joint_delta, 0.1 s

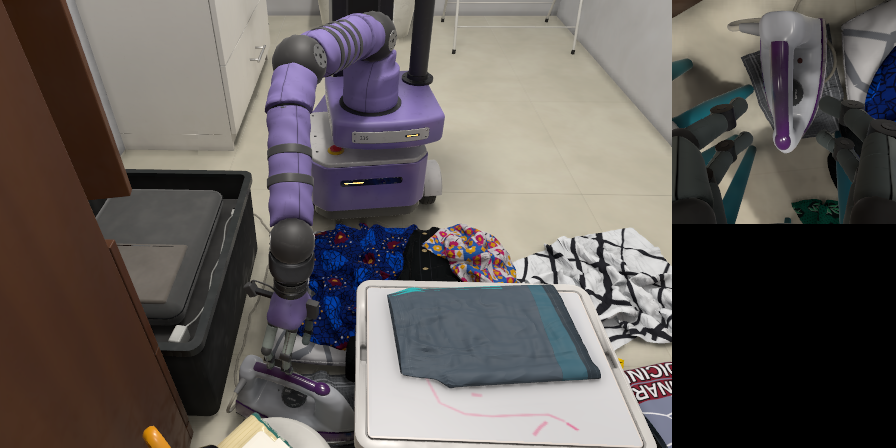R joints 33 73 26 63 -41 42 -152, 686 -243 207, 15 -10 -98, -89 42 -18, 64, tips 19 -40 147, 18 40 146, -18 40 146, -18 -40 146. Torso joints 16. Camera 1252 -195 1005, -76 6 -65, 9 100 -1

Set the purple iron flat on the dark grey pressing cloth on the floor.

R519452509543507512496501t500500500i500500500m500501500r500500500
